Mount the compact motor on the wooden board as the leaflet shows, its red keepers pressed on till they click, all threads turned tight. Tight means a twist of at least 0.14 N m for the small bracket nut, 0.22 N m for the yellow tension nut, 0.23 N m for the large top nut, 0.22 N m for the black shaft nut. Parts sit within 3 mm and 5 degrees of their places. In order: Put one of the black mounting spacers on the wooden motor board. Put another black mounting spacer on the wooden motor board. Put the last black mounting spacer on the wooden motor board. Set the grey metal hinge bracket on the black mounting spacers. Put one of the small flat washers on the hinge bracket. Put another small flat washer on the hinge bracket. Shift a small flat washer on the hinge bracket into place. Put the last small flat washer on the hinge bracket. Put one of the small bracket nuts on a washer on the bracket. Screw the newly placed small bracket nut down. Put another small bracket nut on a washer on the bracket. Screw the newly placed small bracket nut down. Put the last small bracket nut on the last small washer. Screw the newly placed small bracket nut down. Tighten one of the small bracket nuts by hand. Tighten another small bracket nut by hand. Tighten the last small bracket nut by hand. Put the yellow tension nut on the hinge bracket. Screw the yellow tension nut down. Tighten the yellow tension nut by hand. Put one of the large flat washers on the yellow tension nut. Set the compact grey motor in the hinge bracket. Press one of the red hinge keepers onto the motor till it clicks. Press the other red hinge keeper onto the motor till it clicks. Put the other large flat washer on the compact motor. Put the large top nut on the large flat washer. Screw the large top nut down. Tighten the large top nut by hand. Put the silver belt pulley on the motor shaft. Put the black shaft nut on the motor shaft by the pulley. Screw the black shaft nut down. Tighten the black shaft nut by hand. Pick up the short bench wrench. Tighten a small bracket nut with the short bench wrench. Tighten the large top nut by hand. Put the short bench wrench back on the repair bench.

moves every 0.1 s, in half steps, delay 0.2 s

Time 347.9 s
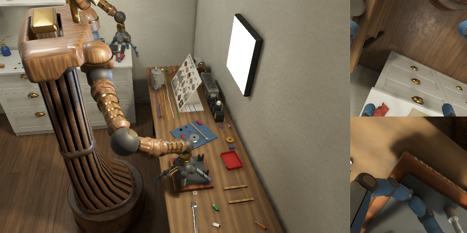C541 R523831494500600500503500600005t500488664i643500660m500513664r358500661e461698438 L410766743500600500484500401196t500610679i610500679m500390679r390500679e327633737

Ri492500506r508500506
Ri492500505r508500505
Ri492500505r508500505
Ri492500505r508500505
Ri492500505r508500505
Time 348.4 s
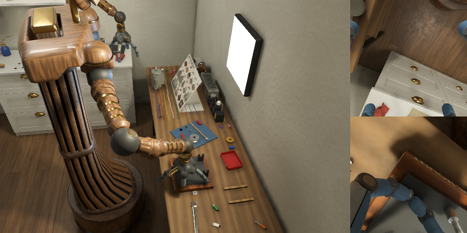C541 R523831494500600500503500600005t500488664i630500669m500513665r370500670e461698438 L410766743500600500484500401196t500610679i610500679m500390679r390500679e327633737

Ri491500505r509500505
hold
hold
R499500498501506502500
R499500498501512502500t500527472i498500501
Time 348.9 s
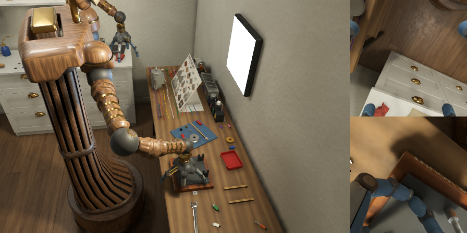C541 R523831494501600500503500600005t500488664i619500676m500513665r376500673e460698438 L410766743500600500484500401196t500610679i610500679m500390679r390500679e327633737

R497500499501514502500
R497500499498514501500r505500502
R497500499498514501500
R497500499500514500500
R497500499500516500500
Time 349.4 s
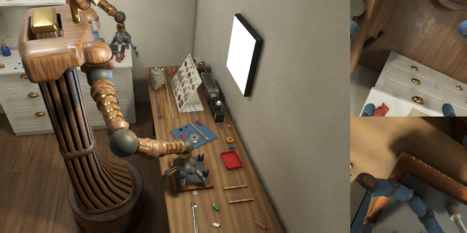C541 R523830494500600499513501599005t500488664i617500677m501513665r383500677e460700437 L410766743500600500484500401196t500610679i610500679m500390679r390500679e327633737

R497500499500516500500e500504500
R497502499500514500500
R497502499500514500500
R497502499500516500500
R497502499500516500500
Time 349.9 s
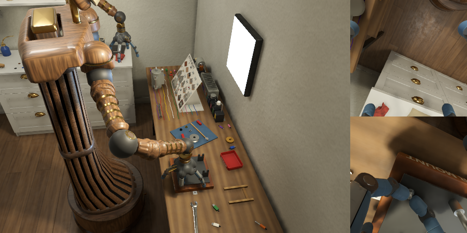C541 R523830494500600499525501597006t500488665i617500677m502514665r384500677e459701437 L410766743500600500484500401196t500610679i610500679m500390679r390500679e327633736

R497502499500514500500
R496502500500514500500
R496502500500514500500m496461456
R496502500501514502500
R496502500501516502500
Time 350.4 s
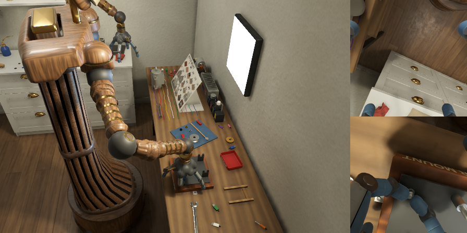C541 R523830494500600499537501593006t500488665i617500677m503514665r384500677e458702437 L410766743500600500484500401196t500610679i610500679m500390679r390500679e327633736

R496502500500516500500
R496502500500514500500
R496502500500514500500
R496502500500516500500
R496502500502516499500e497502499
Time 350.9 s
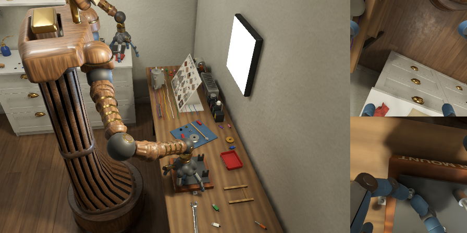C541 R523830493500600499548501588006t500488665i617500677m504514665r384500677e457704437 L410766743500600500484500401196t500610679i610500679m500390679r390500679e327633736

R494502501502514499500t501528471m493461455
R495502503500514500500
R495502503500514500500
R497502502500514500500
R497502502501516502500
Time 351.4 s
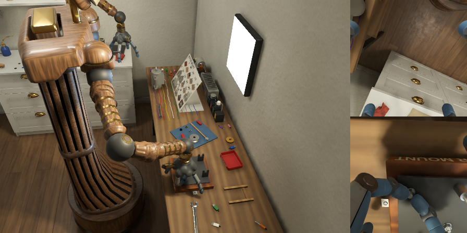C541 R523830493500600500557500582007t500488665i617500677m505514665r384500677e456705436 L410766743500600500484500401196t500610679i610500679m500390679r390500679e327633737

R495502503501514502500t501528471m491461455
R495502503500508500500t501528471
Rt501528471
R497502502500502500500t502528471m490461455
Rt502528471
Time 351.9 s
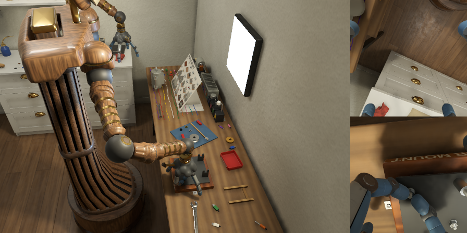C541 R523830493500600499566500575007t500488665i617500677m505514665r384500677e455706436 L410766743500600500484500401196t500610679i610500679m500390679r390500679e327633737

Rt501522479m494466466
Rt500508494m496487491
Rt500499500m500501500
hold
Rt500498500m500503500
Rt500497500m500503500
Rt500494500i505500497m499505500r494500497
Rt500493499i516500491m497506499r484500491
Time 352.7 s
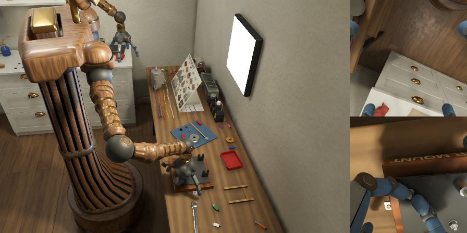C541 R523831494500600499567500575009t500486665i617500677m505515665r384500677e455706436 L410766743500600500484500401196t500610679i610500679m500390679r390500679e327633737

Rt500496498i520500487m496504498r480500488
Ri516500489r480500487
Ri514500490m498500499r485500490
Rr491500493
Ri506500495r495500496
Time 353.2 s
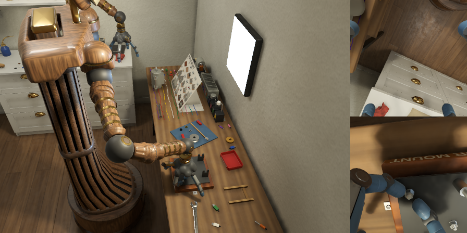C541 R523831494500600500567500575021t500480663i637500664m501521663r362500664e455706436 L410766743500600500484500401196t500610679i610500679m500390679r390500679e327633737

hold
Ri503500497
hold
hold
R497498499500496500500
R497498499500488500500
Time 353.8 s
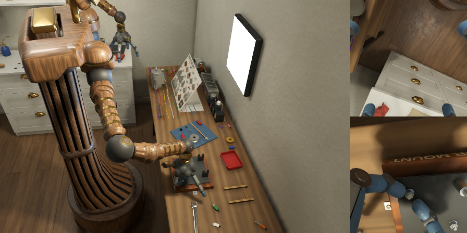C541 R523831494500600500567500575021t500480663i643500660m500521663r354500658e455706436 L410766743500600500484500401196t500610679i610500679m500390679r390500679e327633737

R498500501500482500500
R498500501500476500500
R498498501502472499500
R497498499502468499500
R497500499500468500500
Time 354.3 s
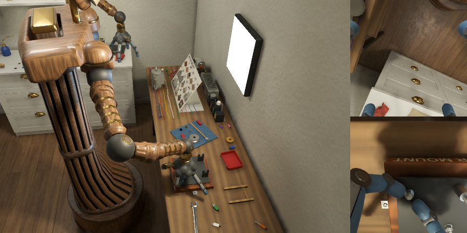C541 R523831494500600499554501584021t500480663i643500660m500521663r354500658e456704437 L410766743500600500484500401196t500610679i610500679m500390679r390500679e327633737

R497500499500468500500
R497498499500470500500
R498498501500476500500
R498498501500482500500
R500498500500488500500
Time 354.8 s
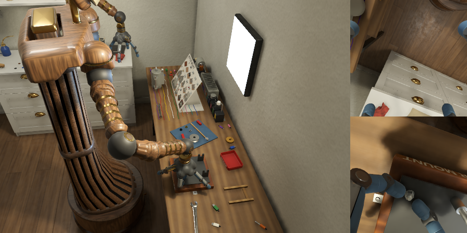C541 R523831494500600500527500596021t500480663i643500660m500521663r354500658e458701437 L410766743500600500484500401196t500610679i610500679m500390679r390500679e327633737

R500498500500494500500
hold
R497500499
Rt500503500i503500497m500497500e503498501
Rt500505500m500495500
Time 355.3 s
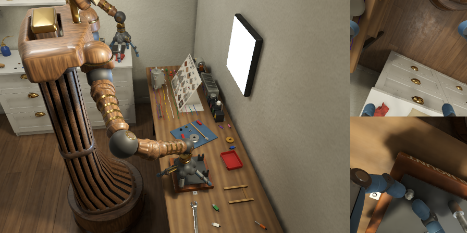C541 R523831494500600500519500598021t500480663i643500660m500521663r354500658e459701437 L410766743500600500484500401196t500610679i610500679m500390679r390500679e327633737

Rt500505500m500495500
Rt500505500i503500497m500495500
Rt500505500m500495500
Rt500505500m500495500
Rt500505500m500494500
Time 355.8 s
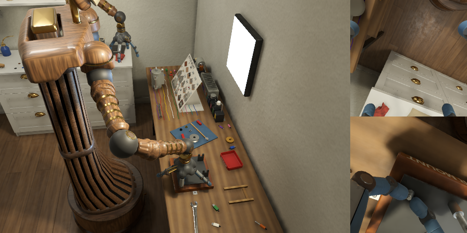C541 R523831494500600500519500598007t500487663i642500661m500514663r354500658e459700437 L410766743500600500484500401196t500610679i610500679m500390679r390500679e327633736

Rt500504496i503500497m500494495
Ri502500498r502500501
Ri501500499r503500502
Rm500493495r503500502
Ri501500499m500493495r504500504
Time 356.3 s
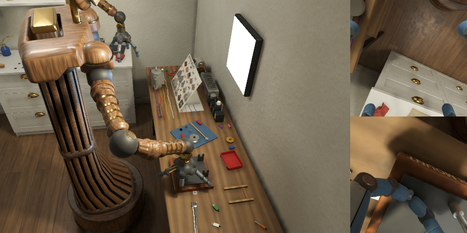C541 R523831494500600500519500598006t500488663i641500662m500513663r356500659e459700437 L410766743500600500484500401196t500610679i610500679m500390679r390500679e327633736

Rt500505496m500492494r504500504
Rt500506496m500491494r505500504
Rt500506495i502500498m500490493r501500500
Rt500507495i502500498m500489492r500500499
Ri502500498r502500501
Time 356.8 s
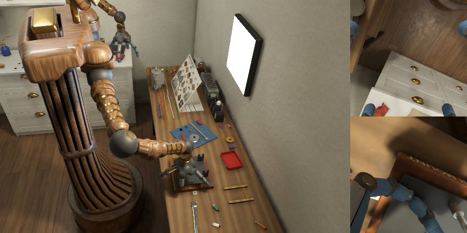C541 R523831494500600500519500598006t500488663i638500665m500513663r362500664e459700437 L410766743500600500484500401196t500610679i610500679m500390679r390500679e327633736

Rt500508494m500488491r503500503
hold
Rt500509493i504500497m500486489r503500502
Rr501500501
Rt500510492m500485488r501500500
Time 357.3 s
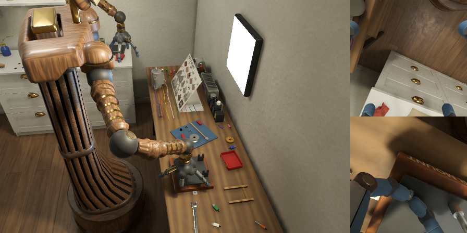C541 R523831494500600500519500598006t500488663i635500667m500513663r364500666e459700437 L410766743500600500484500401196t500610679i610500679m500390679r390500679e327633736

Ri501500499m500484488r501500501
Rm500483487r501500500
Rt500511491m500483486r502500501
Ri498500501m500482486
Rt500512490i497500502m500481485r502500501
Ri496500503m500481484r502500501
Rt500513489i495500503m500480483r502500501
hold
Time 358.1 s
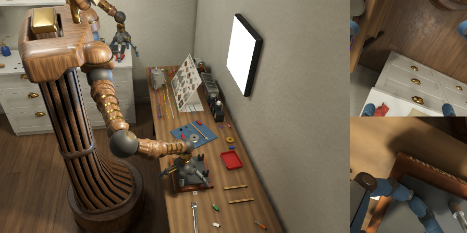C541 R523831494500600500519500598006t500488663i636500666m500513663r368500668e459700437 L410766743500600500484500401196t500610679i610500679m500390679r390500679e327633736

Rt500514489i497500502m500479482r501500501
Rt500514488i497500502m500478481r501500501
hold
Rt500515487m500477479r502500501
hold
R497498499500506500500t500516486i498500501m500475478r502500501
R497498499500510500500
R497498499500512500500t500517485i498500501m499474476r502500501
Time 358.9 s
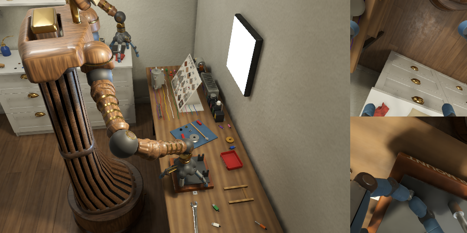C541 R523831494500600500520500598006t500488663i629500670m500513663r372500671e459701437 L410766743500600500484500401196t500610679i610500679m500390679r390500679e327633736

R497498499500514500500
R498498501500514500500t500518484i498500501m499473475r502500501
R498498501500514500500m498472474r502500501
R498498501502514499500t500519483i498500501m498471473
R496500500502514499500
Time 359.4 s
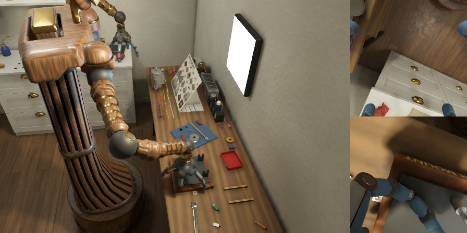C541 R523831494500600500530500595006t500488664i626500672m501514664r374500671e459702437 L410766743500600500484500401196t500610679i610500679m500390679r390500679e327633736

R496500500500514500500t500520482i498500501m497470471r502500501
R496500500500514500500
R497500502500514500500t500521480i498500501m496469469r502500502
R497500502500516500500e500502500
R496500500500516500500t500522479i498500501m495468467r502500501
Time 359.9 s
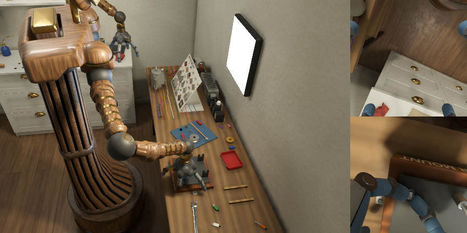C541 R523831494500600500543500590007t500488664i624500673m503514664r376500673e457704437 L410766743500600500484500401196t500610679i610500679m500390679r390500679e327633736

R496500500500514500500
R497500502500514500500t500522478i498500501m494466465r502500501
R497500502500514500500
R495500503500514500500t501523477i498500501m494466464r502500501
R495500503500516500500i498500501m493465463
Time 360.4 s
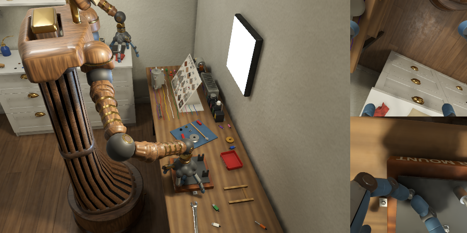C541 R523831493500600500554500584007t500487664i622500674m504514664r379500674e456705436 L410766743500600500484500401196t500610679i610500679m500390679r390500679e327633737

R497500502500516500500t501524476i498500502m493465462r502500501
R497500502500514500500t501525475i498500501m493464461
R497500502500514500500
R497500502500514500500t501525474i498500501m492463459r502500501
R497500502500514500500
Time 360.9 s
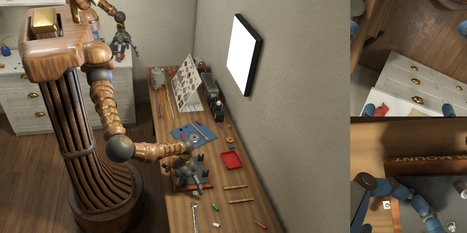C541 R523831493500600500564500577007t500487664i619500676m505514664r381500676e455707436 L410766743500600500484500401196t500610679i610500679m500390679r390500679e327633737

R497500502500514500500t501526473i498500501m491462457r502500501
R497500502502514499500
R497500502502516499500t501526473i498500501r502500501
R497500502500516500500t501526473
R497500502500514500500t501526473
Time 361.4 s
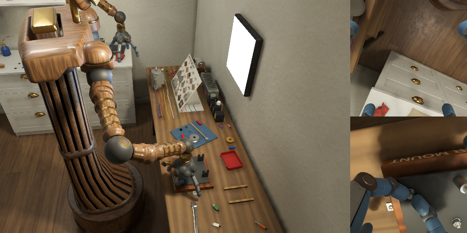C541 R523831493500600500573500568007t500487664i617500677m505514664r383500677e453709436 L410766743500600500484500401196t500610679i610500679m500390679r390500679e327633737

R498500501500514500500t501526473m490462457
R498500501500514500500t502526473e503500501
R498500501500514500500t502526473
R498500501500512500500t502526473
R498500501500508500500t502526473m490463458
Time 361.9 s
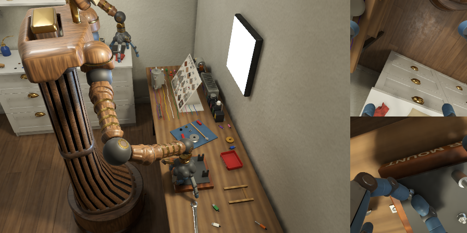C541 R523831493500600500581500559007t500487664i616500677m505514664r384500677e453709436 L410766743500600500484500401196t500610679i610500679m500390679r390500679e327633737

Rt502526473
Rt502526473
Rt502526473m489463458
Rt502521481m494468468
Rt500508494m496488491
Rt500499500m500501500
Rt500498500
Rt500498500m500503500
Rt500497500m500503500
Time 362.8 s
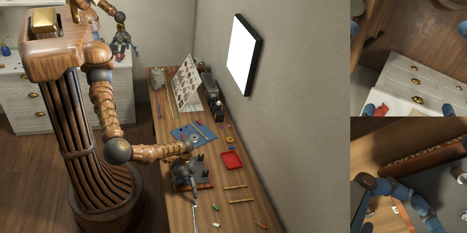C541 R523831494500600500584500555008t500487664i616500677m504514664r384500677e453710436 L410766743500600500484500401196t500610679i610500679m500390679r390500679e327633737

Rt500494500i506500497m499506500r494500497
Rt500494499i517500491m498505499r483500491
Rt500496499i519500489m497503499r483500490
Rt500499499i516500489r484500489
Ri514500490m498500500r486500489
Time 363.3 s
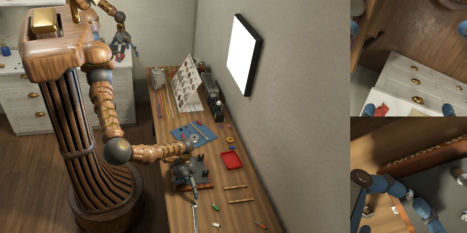C541 R523831494500600500584500555021t500480663i630500670m502520663r371500670e453710436 L410766743500600500484500401196t500610679i610500679m500390679r390500679e327633737

Ri511500492r488500491
Ri507500494m499500500
Rr496500497
Ri503500497
R498496501t500498500i503500497m500502500
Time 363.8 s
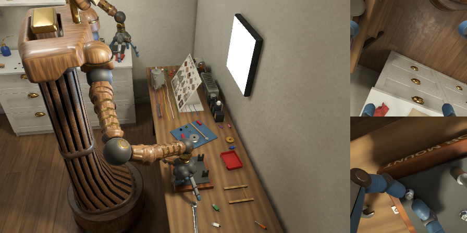C541 R523831494500600500584500555021t500480663i642500661m500520663r354500658e453710436 L410766743500600500484500401196t500610679i610500679m500390679r390500679e327633737

R498482501i503500497
R497462499500496500500i503500497
R497438499500494500500i503500497
R498418504500492500500i503500497
R499406514500490500500e501434495
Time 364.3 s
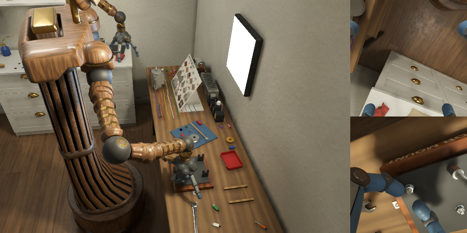C541 R523825494500600500583500556025t500478663i640500663m500522663r354500658e452707435 L410766743500600500484500401196t500610679i610500679m500390679r390500679e327633737

R501410532501488502500i503500497
R503440563501486502500
R505474593501486502500
R506500606500486500500e577514531
R506514606500488500500e586524541
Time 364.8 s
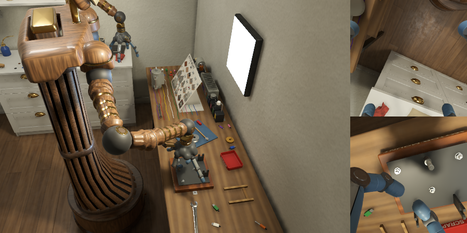C541 R524805507500600500575500566025t500478663i637500665m500522663r354500658e459695437 L410766743500600500484500401196t500610679i610500679m500390679r390500679e327633737

R504516607501488502500e583532544
R503516606502488499500e582532551
R503516606502490499500
R503516606500490500500
R505516605500490500500
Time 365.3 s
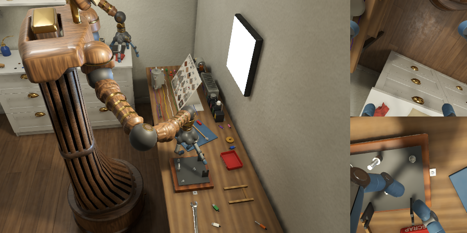C541 R526809536500600500568500574025t500478663i637500665m500522663r354500658e481702450 L410766743500600500484500401196t500610679i610500679m500390679r390500679e327633736

R506518606502488499500
R506516606502488499500e572528576
R505516605502490499500
R505516605502490499500
R505516605502488499500
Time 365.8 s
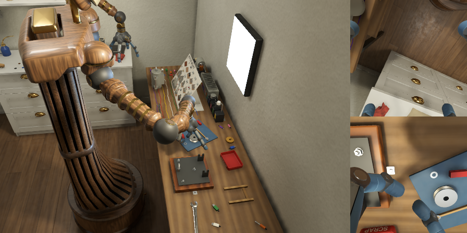C541 R528814566500600500560500580025t500478663i637500665m500522663r354500658e502711470 L410766743500600500484500401196t500610679i610500679m500390679r390500679e327633736

R505516605500488500500e556526597
R504516603500490500500e551520595
R505516605502490499500e543524598
R505516605502488499500e536526598
R506516602502488499500e532520600
